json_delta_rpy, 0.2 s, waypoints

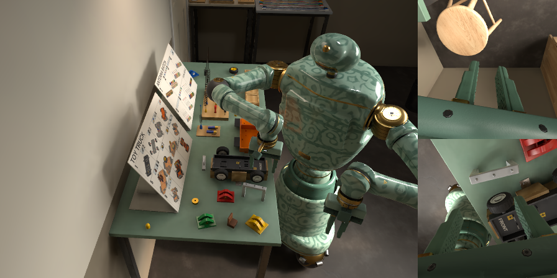R 463 -23 161, 0 0 -100, 45 -89 -1, 71. L 509 294 132, 26 5 -96, -36 93 -5, 24. Base. Camera 1183 397 1017, -54 -52 -66, -69 72 0

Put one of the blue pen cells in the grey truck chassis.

{"right": {"position": {"x": 0.0, "y": 0.1, "z": 0.0}, "rotation": {"roll": -0.4, "pitch": 0.3, "yaw": 0.0}}, "left": {"position": {"x": 0.2, "y": 0.1, "z": -0.1}, "rotation": {"roll": -0.2, "pitch": 0.3, "yaw": 0.0}}, "base": {"forward": -5.4, "left": -5.4, "turn_left": -2.3}}
